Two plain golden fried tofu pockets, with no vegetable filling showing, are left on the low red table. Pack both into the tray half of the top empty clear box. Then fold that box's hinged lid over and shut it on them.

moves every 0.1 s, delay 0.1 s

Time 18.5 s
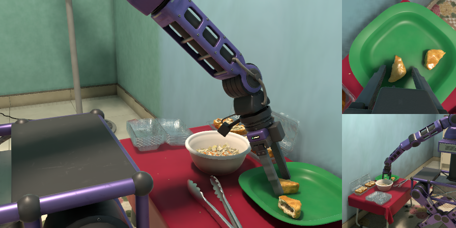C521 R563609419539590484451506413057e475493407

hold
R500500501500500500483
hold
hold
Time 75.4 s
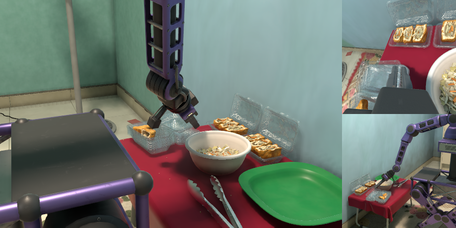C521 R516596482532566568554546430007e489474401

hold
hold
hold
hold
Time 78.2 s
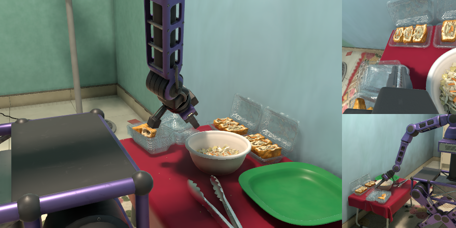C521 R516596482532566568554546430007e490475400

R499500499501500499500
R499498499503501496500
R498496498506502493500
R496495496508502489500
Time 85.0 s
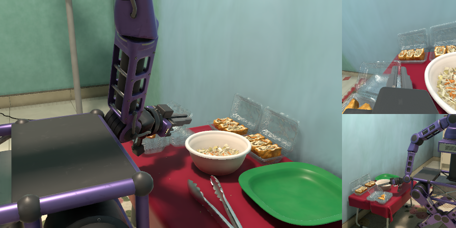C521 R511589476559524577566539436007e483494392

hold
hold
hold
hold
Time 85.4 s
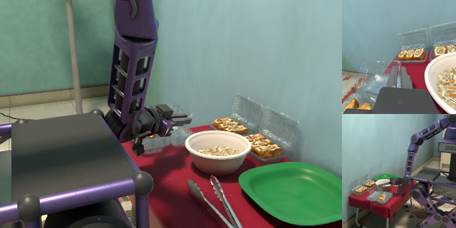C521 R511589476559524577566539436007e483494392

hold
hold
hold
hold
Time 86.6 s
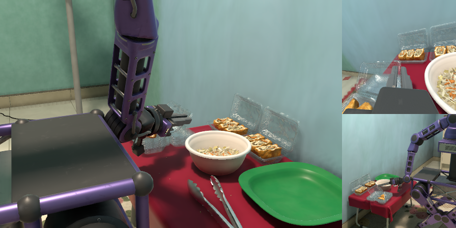C521 R511589476559524577567538437007e483493393

R497496501495495497500e504486510
R496496500495495497500e504486509
R497496500495495496500
R497498499495496497500
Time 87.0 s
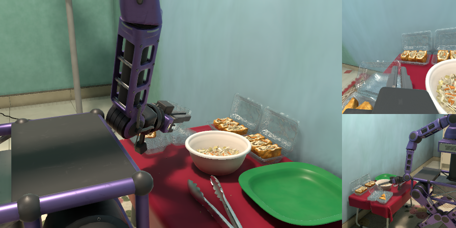C521 R510587477554526580574531440007e485487397

R499499500495497499500
R505504502493498509500
R511511505490498521520
R511520510488495529500
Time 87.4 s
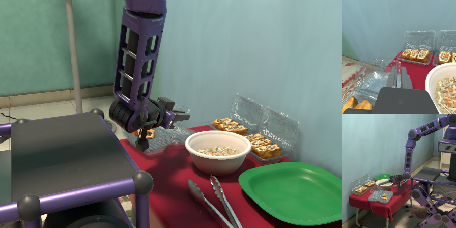C521 R511588477548538579574532440008e489480397

R506525514489491530519
R504521517491487521500e498504502
R502516517494484509500e489510515
R502508516495479502500e483506529
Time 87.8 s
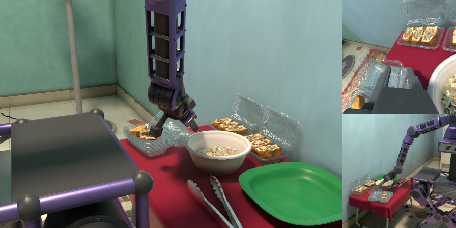C521 R513597484518561577569548445035e487480400

R502500512493474499500e481503535
R500491508492469497500e481500530
R495486501492467495500
R491485496493466491500
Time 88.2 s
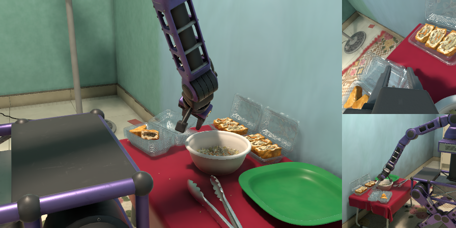C521 R514596488489569572587541474035e480480412

R489486494496466487500
R490490495498474488500
R495495498499487494500
hold
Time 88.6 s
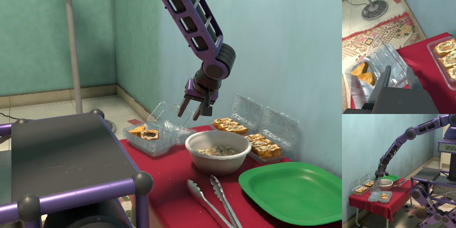C521 R510591486473576559596526512035e479477416

hold
hold
hold
hold
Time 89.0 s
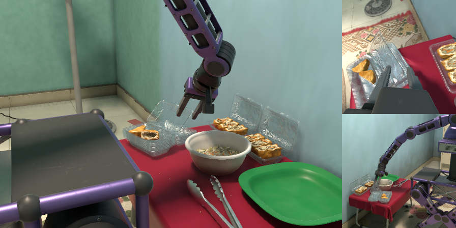C521 R510591486472576559596526513035e479477416

hold
hold
hold
hold
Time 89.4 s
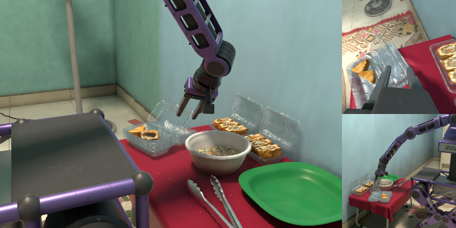C521 R510591486472576559596526512035e479477416

hold
hold
R495502504498497499508
R488504507496493497518
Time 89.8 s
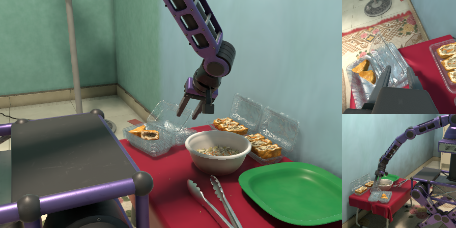C521 R509591486472576558596526513036e478477417

R483503508494491496500
R482500504493490494510
R482497498492489491500
R483494492492489487500
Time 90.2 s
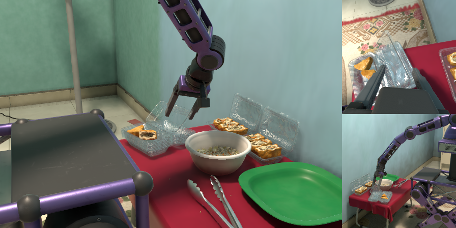C521 R502592488471583547595520524063e473471425

R484490488493491484500
R484486486494494483500
R485486486495497489500e497459509
R485490487497499497503
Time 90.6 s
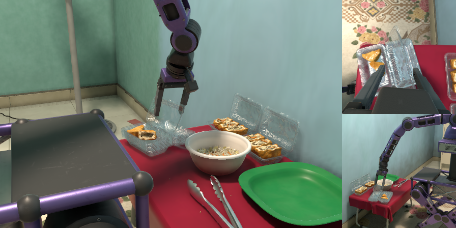C521 R495587483486592536594500534063e470450433

R487493487
R487495488
R492497492500500500500
hold
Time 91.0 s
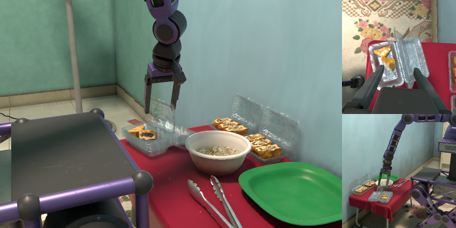C521 R491584478487593535594500534066e472445431

hold
hold
hold
hold
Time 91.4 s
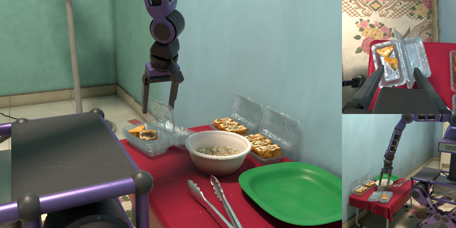C521 R490584478487593535594500534066e473444430

hold
hold
hold
hold
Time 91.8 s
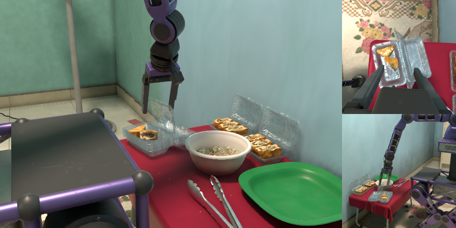C521 R490584478487593535594500534066e473444430

hold
hold
hold
hold
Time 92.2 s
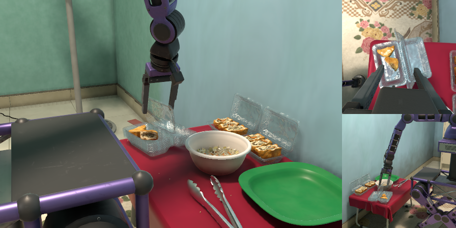C521 R490584478487593535594500534066e473444430

R496499498501500500500
R491498496502500501500
R487499494
R484501494
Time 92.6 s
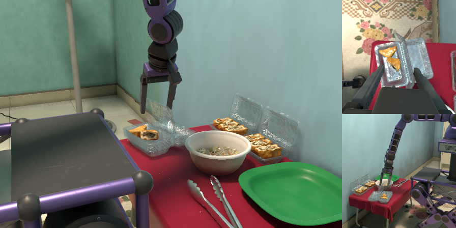C521 R488584477487592536594500534066e475443429

R482504494
R482507494
R482509495
R484510496
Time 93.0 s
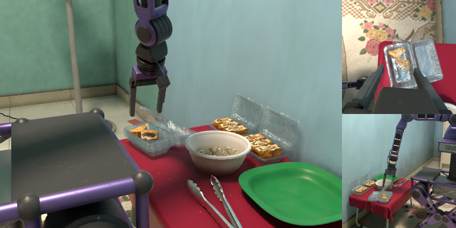C521 R481585474486592537594500534066e479443424

R486511496
R488511496
R490510498e494506508
R493508499e486499518
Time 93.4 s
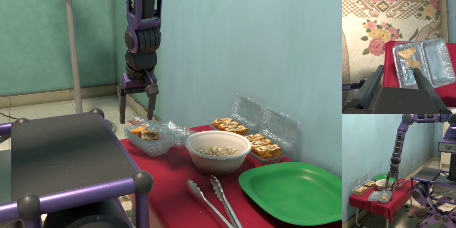C521 R474590473486592537594501534066e484449419

Re491502512
hold
hold
R500500500
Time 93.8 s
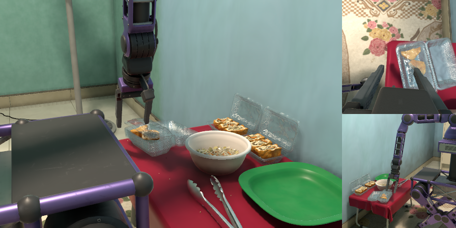C521 R473592472487592537594500534066e481449422

hold
hold
hold
hold
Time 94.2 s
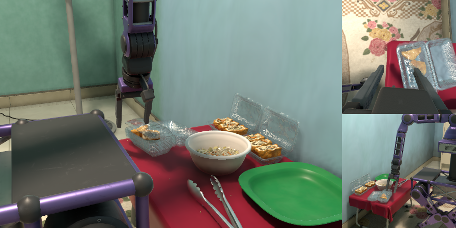C521 R473592472487592537594500534066e481449422

hold
R500501500
R499502500499500500500
R499503500
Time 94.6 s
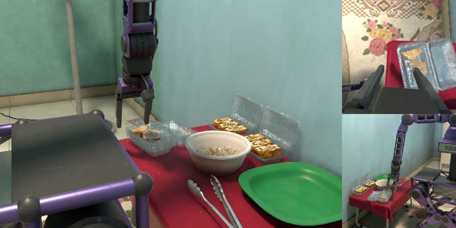C521 R473592472487592537594500534066e481450422

R499503499
hold
R499502500
R499503499
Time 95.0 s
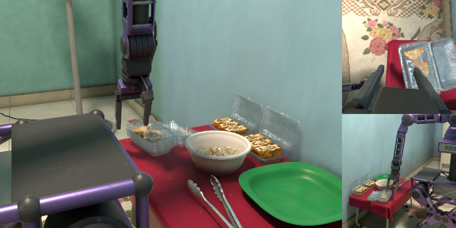C521 R472593472487592536594500534066e481451422

R498503499
hold
R499502500
R500502500
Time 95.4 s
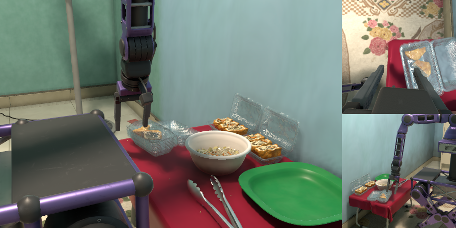C521 R472594472487592536594500534066e480451423

R500503500
R500503500
R499503500
R499500500
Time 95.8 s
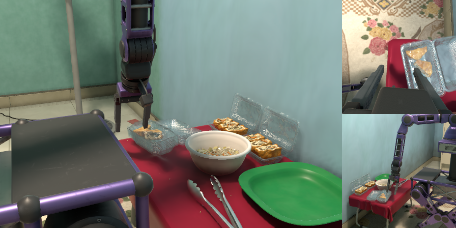C521 R472595472487592536594500534066e480452423

R499500499
hold
hold
hold
